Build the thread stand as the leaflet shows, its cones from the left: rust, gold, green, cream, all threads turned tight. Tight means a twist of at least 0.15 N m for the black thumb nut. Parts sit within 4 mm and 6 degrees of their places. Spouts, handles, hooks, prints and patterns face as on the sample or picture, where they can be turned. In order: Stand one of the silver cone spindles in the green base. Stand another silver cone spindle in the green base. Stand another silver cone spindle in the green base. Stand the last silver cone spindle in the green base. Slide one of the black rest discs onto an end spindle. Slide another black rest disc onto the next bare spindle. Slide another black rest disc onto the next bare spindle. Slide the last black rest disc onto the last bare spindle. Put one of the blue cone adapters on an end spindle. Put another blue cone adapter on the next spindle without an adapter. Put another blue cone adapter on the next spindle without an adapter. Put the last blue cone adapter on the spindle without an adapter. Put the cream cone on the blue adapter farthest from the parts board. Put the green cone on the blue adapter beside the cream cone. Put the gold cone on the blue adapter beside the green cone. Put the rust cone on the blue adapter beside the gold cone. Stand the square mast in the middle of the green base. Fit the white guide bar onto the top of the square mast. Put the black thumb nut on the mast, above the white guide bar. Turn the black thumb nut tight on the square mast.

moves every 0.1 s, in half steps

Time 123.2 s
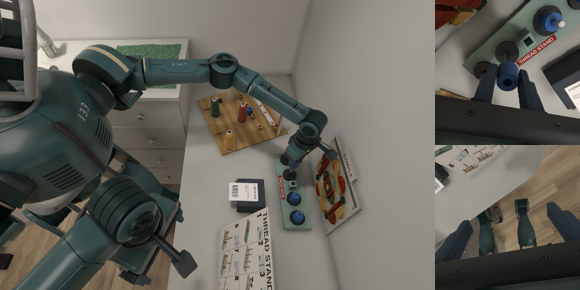C555 R465623273499600500459500409110e414581220 L557686355499600501420500441030e496614395

L500500500
hold
L499502502
L499514502
L499524502
L500524500
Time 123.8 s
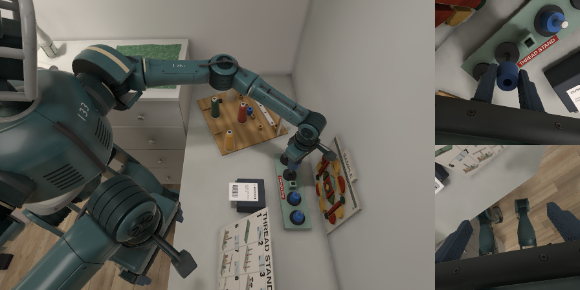C555 R465623273499600500459500409110e414581220 L557689356499600501420500441030e496616395

L502518501
L500520500
L500528500
L500540500
L500550500
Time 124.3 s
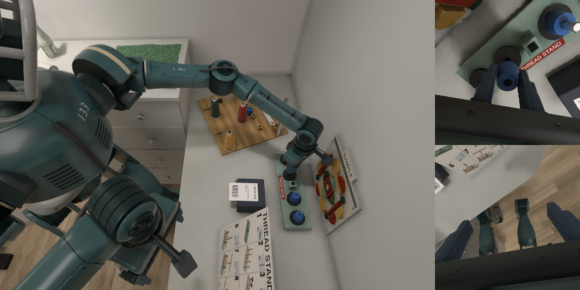C555 R465623273499600500459500409110e414581220 L557696356499600501420500441030e495620392

L500548500
L500536500
L500524500
L500516500
hold
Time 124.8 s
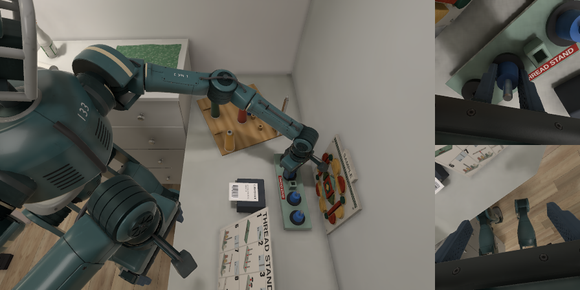C555 R465623273499600500459500409110e414581220 L557705356499600501420500441030e495625389

hold
L500502500500500500513
hold
L500500500
L501494498
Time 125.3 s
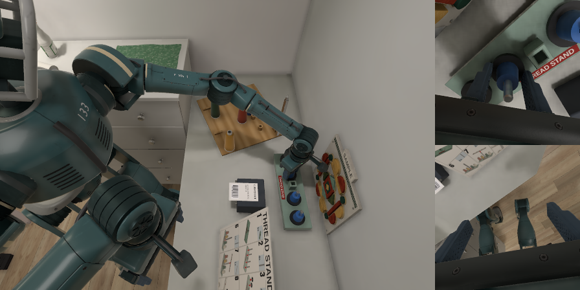C555 R465623273499600500459500409110e414581220 L557705356499600501420500441043e495625389

L502478501
L499462502
L493448508500492500500e503464537
L482444517500482500500e503458553
L465444539500468500500
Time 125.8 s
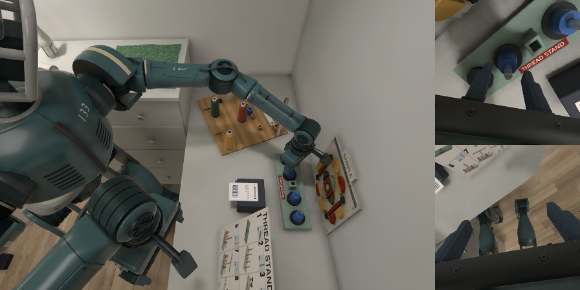C555 R465623273499600500458500409110e414582220 L555695357500600501423501436043e495618396

L448448559500454500506
L442452577499442502500
L442456584499434502500
L447462587499428502500
L452466588500426500500
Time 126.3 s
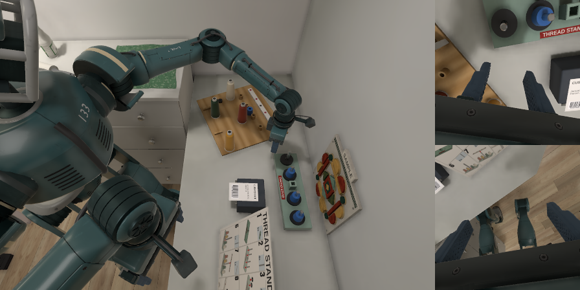C555 R465623273499600500459500409110e414582220 L541683376500600500466500406049e486610424

L456470588502424501500
L462474587501426503500e447484568
L466478587499426502500
L468482588500426500500
L471486590502426501500
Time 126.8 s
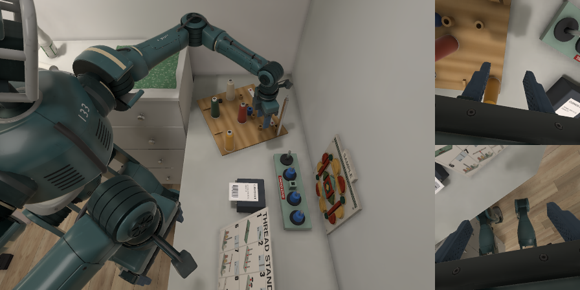C555 R465623273499600500459500409110e414582220 L531676399500600500533500405049e471608442

L475488592499426502500
L477496596499426502500
L479502600502426501500
L486514604502428501500
L491528604500430500500
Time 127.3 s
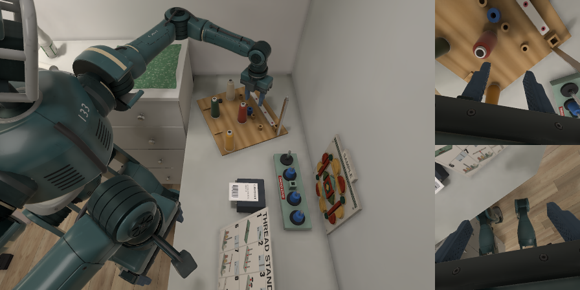C555 R465623273499600500459500409110e414582220 L526675425499600501584501446049e457608452

L498550592500438500500
L502568574500448500500
L504582544502466501500
L502584520503480499500
L501570505501492498500
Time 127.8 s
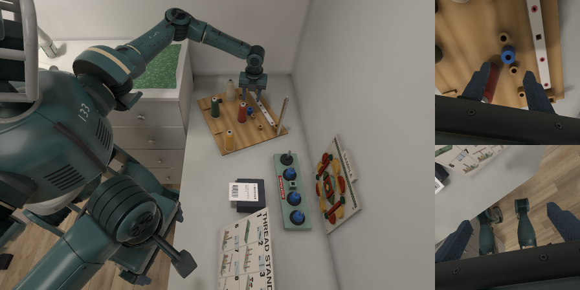C555 R465623273499600500458500409110e414582220 L525693441499600501599501484049e457609452

L499548502
L500524500
L501508498
hold
hold
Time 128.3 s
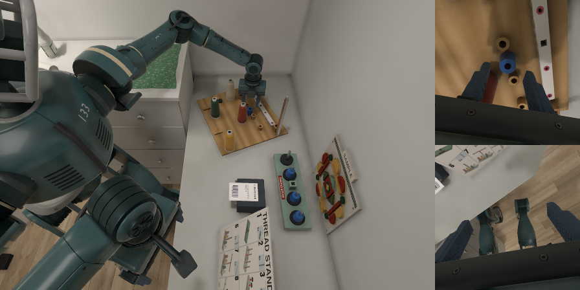C555 R465623273499600500458500409110e414582220 L525700442500600501599501485049e459610451

L501512498
L501526498
L501538498
L500540500
L500536500
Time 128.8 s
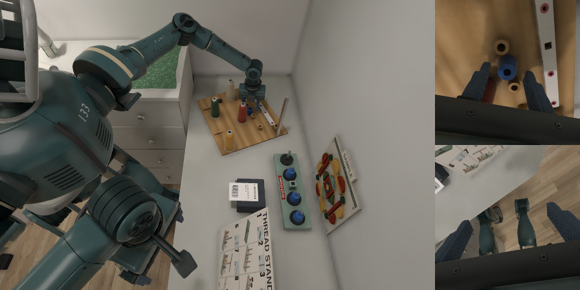C555 R465623273499600500459500409110e414582220 L525706441500600501599501485049e462612449

L499528502e517502491
L500518500
L501510498500500500500
hold
L500502500
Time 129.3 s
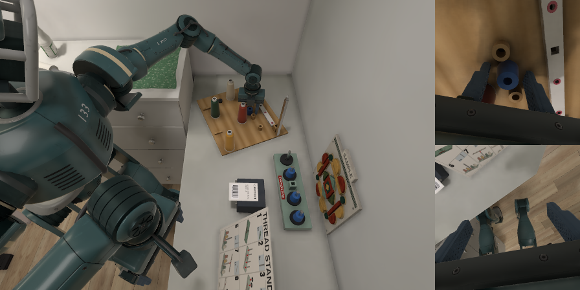C555 R465623273499600500459500409110e414582220 L525711441499600501599501485049e465613447

hold
L500500500500500500476
hold
L500502500
hold
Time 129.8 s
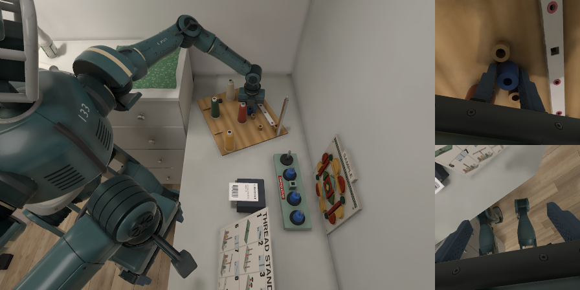C555 R465623273499600500459500409110e414582220 L525711441499600501599501485031e465613447

L500500500
hold
L500490500
L500472500
L500448500
L500426500500502500500
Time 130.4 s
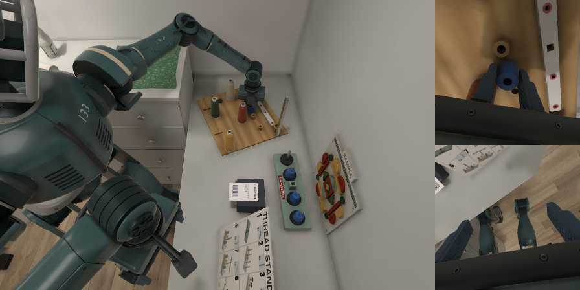C555 R465623273499600500459500409110e414582220 L525706441499600501599501485030e462611449

L500408493500510500500
L499400483500520500500
L498402468499528502500
L498412452499534502500
L501426440502536501500
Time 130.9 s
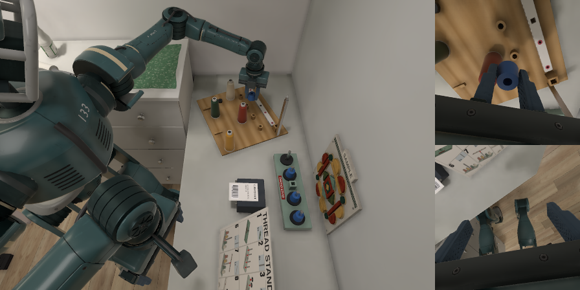C555 R465623273499600500458500409110e414582220 L525681435500600501594501466030e455608453

L504442432502536501500
L509456428499536502500
L514468427499536502500
L519478425500536500500
L522486425498536499500
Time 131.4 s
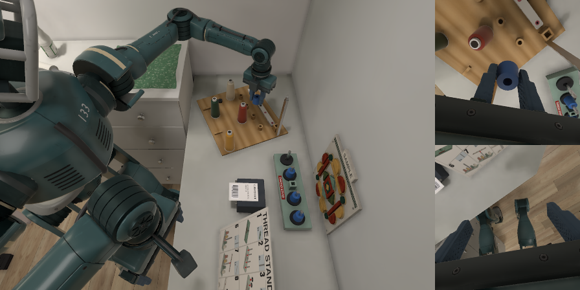C555 R465623273499600500459500409110e414582220 L528670416499600501578502438030e462607449

L524494426498536499500
L527500428500536500500e549492462
Re500496500 L531504430500536500500e550492456
L535510430500536500500e549494450
L541516432498536499500
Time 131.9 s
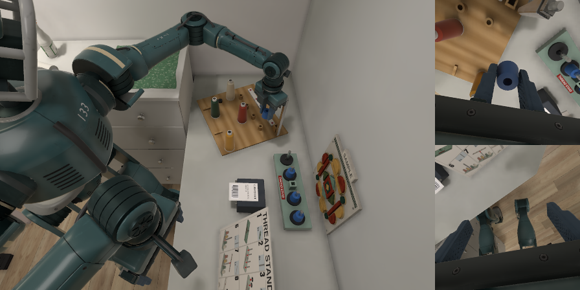C555 R465624273499600500458500409110e414581220 L536671397499600501554501416030e475606439

L546518432498536499500
L550524432500536500500
L556532431500536500500
L560540436500534500500
L556546445501528498500
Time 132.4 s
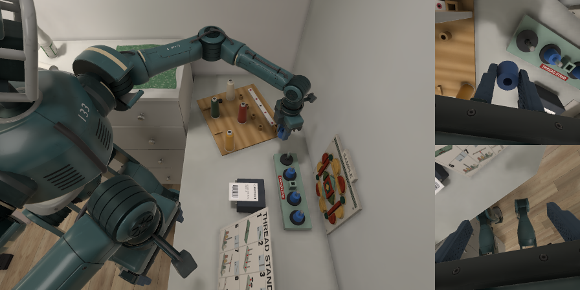C555 R465623273499600500459500409110e414581220 L550678379498600501523501403030e489609419

L546544458499522497500
L532538470499514497500
L518526485499508497500
hold
L502502501500500500500
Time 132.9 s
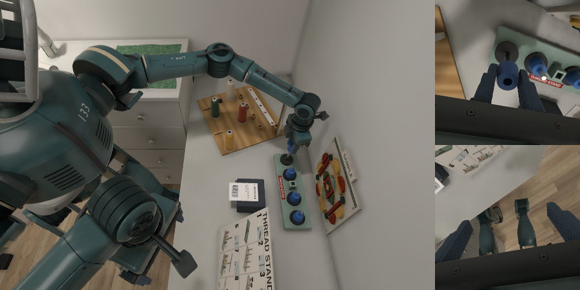C555 R465623273499600500459500409110e414581220 L557686372500600501511501401030e493614408

L500500500
hold
L500506500
L497518501
L497526501502500501500
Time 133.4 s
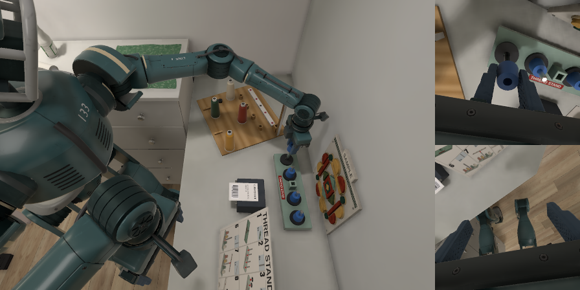C555 R465623273499600500459500409110e414581220 L557688373500600501511501401030e493615407

L499522502
L500520500e502504492
L500522500e498502496
L500530500
L499544502
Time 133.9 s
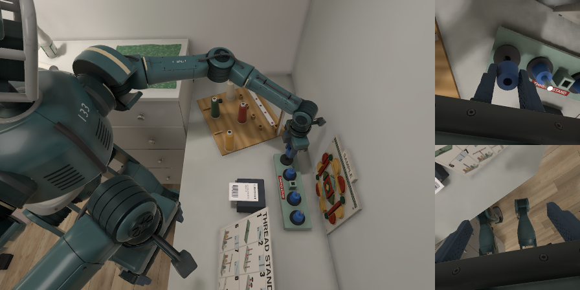C555 R465623273499600500458500409110e414581220 L557694373499600502511502401030e493617405

L500550500
L500544500
L500532500
L500522500
L502512501
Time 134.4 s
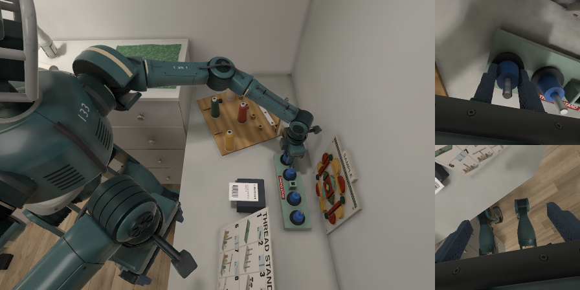C555 R465623273499600500459500409110e414581220 L557705373499600502511502401030e493623402

hold
hold
hold
L500502500500500500513
L500500500
hold
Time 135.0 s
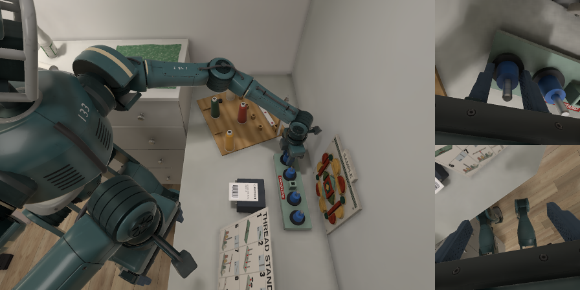C555 R465623273499600500459500409110e414581220 L557705373499600501511502401043e493623402

L500494500
L500480500
L499462502
L492440505
L483426513e491456550
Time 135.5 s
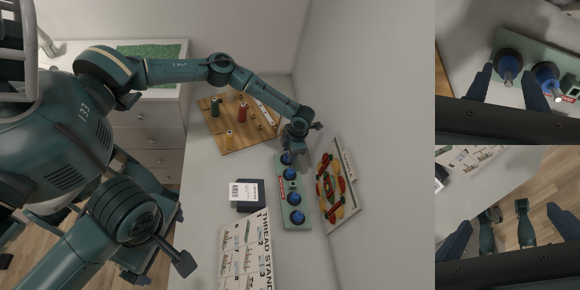C555 R465623273499600500458500409110e414581220 L556697373499600501511501401043e493619406

L465424530501500498500e478450575
L448430548499500497512e467454592
L438440563500500496500
L434452570
L434460575499500497500
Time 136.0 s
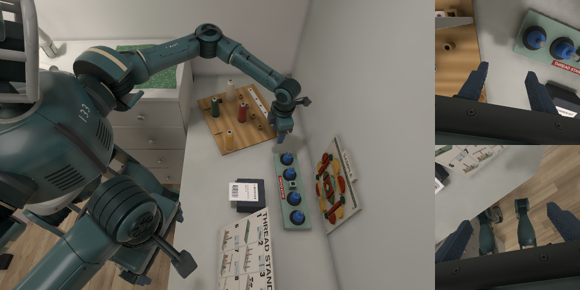C555 R465623273499600500459500409110e414582220 L543680386503600502511501401055e483609429

L435468580500500496500
L439472585500500496500
L441476586500500496500
L443480590500500496500
L444484592502500497500
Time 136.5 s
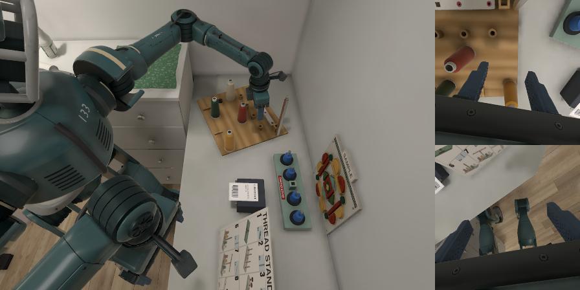C555 R465623273499600500459500409110e414582220 L527673408507600501511501401055e462608449

L447488594502500497500
L452492595500500496500
L455494597500500496500
L457496598500500496500
L461502600500500496500e419506519
